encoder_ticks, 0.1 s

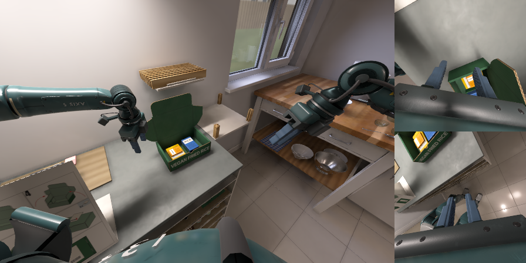R joints 91 53 -78 104 -72 83 -155, 453 -164 276, 1 41 -91, 46 -81 -36, 22. L joints 112 62 -120 108 -88 77 -36, 444 319 173, 6 5 -100, 98 16 7, 54. Torso joints 499. Base. Head 12 40. Camera 113 17 557, 75 16 -64, 20 -98 0
3078,2653,1164,3232,1230,2988,283,22,3317,2750,688,3281,1044,2922,1636,54,499,0,0,2048,2180,2499

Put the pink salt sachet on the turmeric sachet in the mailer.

3078,2653,1164,3231,1229,2988,283,22,3339,2855,681,3299,1005,2960,1417,54,499,0,0,2048,2180,2499
